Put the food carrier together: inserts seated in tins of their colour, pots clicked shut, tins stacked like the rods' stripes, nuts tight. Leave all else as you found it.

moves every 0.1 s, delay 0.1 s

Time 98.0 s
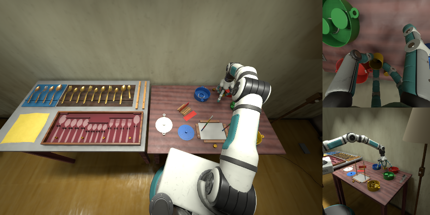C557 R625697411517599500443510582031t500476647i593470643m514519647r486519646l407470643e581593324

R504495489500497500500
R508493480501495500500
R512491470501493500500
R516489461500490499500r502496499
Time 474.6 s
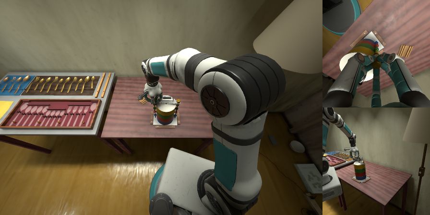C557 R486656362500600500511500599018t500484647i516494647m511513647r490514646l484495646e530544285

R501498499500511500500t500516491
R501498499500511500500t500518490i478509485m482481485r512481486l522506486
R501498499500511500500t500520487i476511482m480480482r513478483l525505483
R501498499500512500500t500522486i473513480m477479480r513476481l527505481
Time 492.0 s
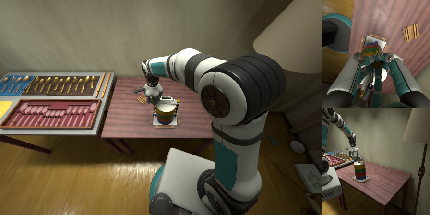C557 R486657362500600500561499579017t500484646i513490646m514510646r496516645l485499646e530544284

Rt501520487i477525479m470485480l531492480
Rt501520487i478525479r504468480l531491479
Rt501520487i478526479m470485479l532490479
Rt501511494i484514489m485488490r506482490l519499490
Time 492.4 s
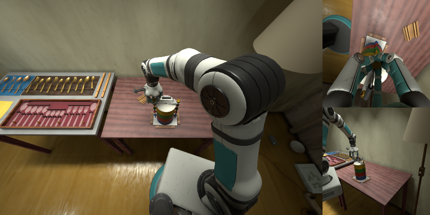C557 R485657362501600500561499579017t500484646i514491646m514510646r495516646l485499646e529544285

R501496498t500501499i498501499m499499499r501498499l502500499
Rt500499500i500499500m501500500r500501500l499500500
R500497499500499501500i501500500m499501500
R500498499500490500500t500500499m499501499r499500499l500499499
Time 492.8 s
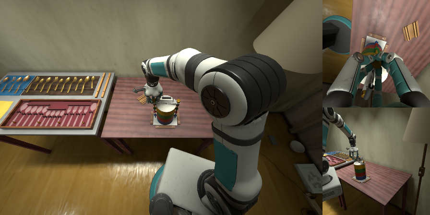C557 R485656362500600500561500579022t500482646i515488647m516511647r495519647l482499647e530544284

R501499499500476500500t500499499i501501499
R501499499500466500500t500496499i504500499m502504499r498502499l497498499
R501498498500463500500t500493500i509501499m502507499r493504499l494495499
R501499498500471500500i508502500m500508500r492503500l493494500
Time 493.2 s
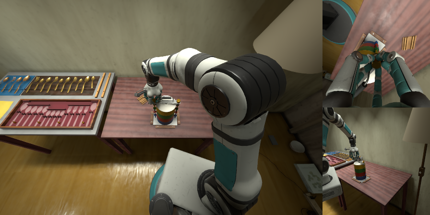C557 R485656362500600500519500598028t500478646i519489646m517515646r492520645l480497646e530544284

R501500498500486500500t500497501i505502501m499505501r494501501l496496501
Rr497500501l499498501
Rm499501501
R501498499500500500500i500501500
hold
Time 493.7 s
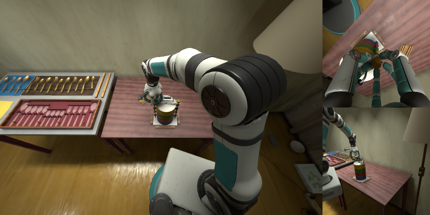C557 R486656362500600500507500600035t500475647i524491647m515520647r486521646l476493646e530544284

R500499499
Rr499499500
hold
hold
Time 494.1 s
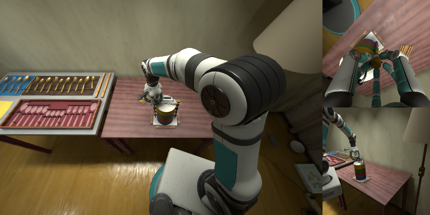C557 R485656362500600500507500600034t500475647i524492647m515520647r485520646l476493646e530544285

hold
R501500499500496500500t500503500i497501500m497497499r501498500l503501500
R501500499500493500500t500505500i495502500m496495499r503497500l504501500
R500499499500495500500t500505500m497496500l505501500
Rt500505500i495502500m497496500r503497500l504501500
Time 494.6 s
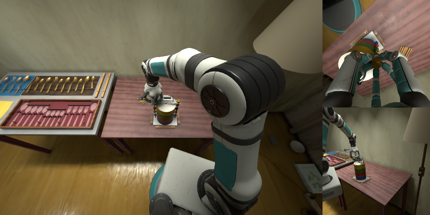C557 R485656362500600500500500600027t500479647i520493647m512517646r487518646l479493647e530544285

Rt500505500i495502500m497496500r502497500l505501500
R501499499500501500500t500505500i495502500m500499500r502496500l505502500
R501499499500505500500t500501500i494502500r503496501l500500499
R501499499500509500500t500504498i494502497m495494497r503496498l506502497
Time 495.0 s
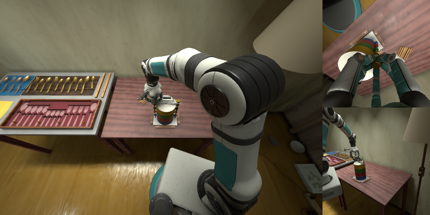C557 R485656363500600500503500600022t500482648i517495648m512516647r489516647l482494647e530544285

R501500499500510500500t500512493i483505489m488485490r509487490l517505490
R501500499500511500500t500520488i474509481m483478483r515479482l526508483
R501499499500511500500t500521486i472510478m482477480r515476480l528508480
R501498499500511500500i473510479m482478481r514477481l527508481
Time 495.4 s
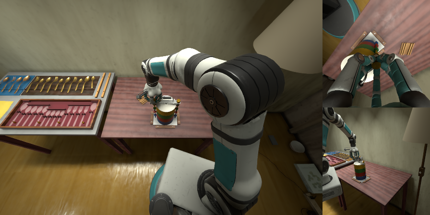C557 R485657362500600500519500598017t500484646i514494646m511512646r492515646l484495646e530544285

R501498499500511500500t500520487i473511480r513476482l527507482
R501498499501512500500i474512480m480480482r512476482l527505482
R501498499501512500500r511475482
R501498499500511500500r510474482l527503482
